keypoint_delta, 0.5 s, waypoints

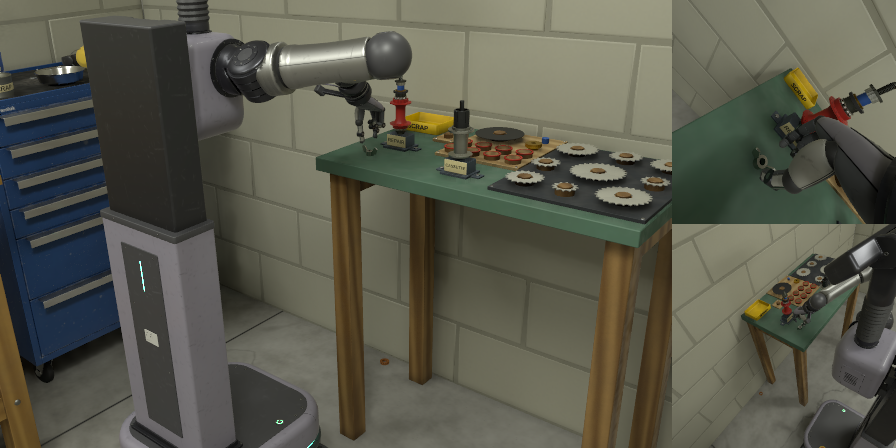R 65 481 1731, 0 100 0, 65 0 76, 23, tips 13 15 104, 12 64 105, 5 36 62, -8 34 56. Base. Camera 1390, -1 38 92, 100 3 0

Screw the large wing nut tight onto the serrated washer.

R501536499499500497505500504t500500500i500500500m500501500r500500501 B500500500
